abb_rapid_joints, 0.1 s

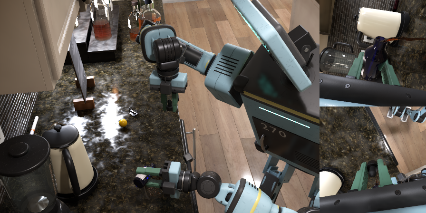R joints -11 114 71 123 -56 104 -149, 341 -309 248, 1 -1 -100, -45 89 -1, 22. L joints 79 -3 -65 84 -164 21 -58, 549 -253 131, 49 -87 0, -1 -1 -100, 35. Torso joints 422. Camera 1148 447 1039, -58 -57 -58, -67 74 -7
T_ROB_R: MoveAbsJ [-11.3,114.2,71.2,123.1,-55.8,104.1,-148.8], vmax, fine, tool0;
T_ROB_R: g_MoveTo 21.7;
T_ROB_L: MoveAbsJ [78.9,-3.3,-65.1,83.7,-164.3,20.7,-58.1], vmax, fine, tool0;
T_ROB_L: g_MoveTo 34.7;
Set_torso [421.7];

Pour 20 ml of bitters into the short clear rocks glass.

T_ROB_R: MoveAbsJ [-11.3,114.2,71.3,123.1,-55.8,104.1,-148.8], vmax, fine, tool0;
T_ROB_R: g_MoveTo 13.0;
T_ROB_L: MoveAbsJ [77.7,-3.8,-64.3,83.3,-165.2,19.3,-62.5], vmax, fine, tool0;
T_ROB_L: g_MoveTo 30.0;
